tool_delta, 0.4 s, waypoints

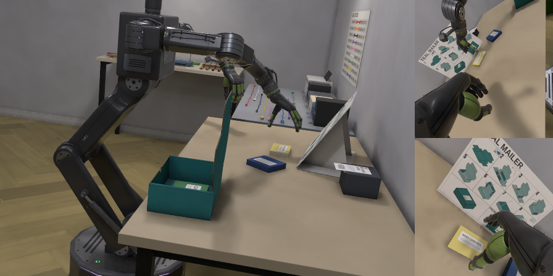R 360 426 1902, 2 100 -1, 96 -2 -26, 96, tips 15 -10 123, 21 102 125, 4 104 125, -13 104 122, -28 103 103. L 146 387 2183, 0 100 1, -58 -1 81, 24, tips 15 -27 124, 21 -67 126, 3 -67 126, -13 -67 122, -28 -70 109. Base. Camera 1293, 3 26 97, 99 -11 0

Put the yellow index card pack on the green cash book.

R500507597498500500500t500500501i500503499m500502500r500502500l500501500 L499500501500500500501t500500500i500500500m500500500r500500500l500500500 B500500500
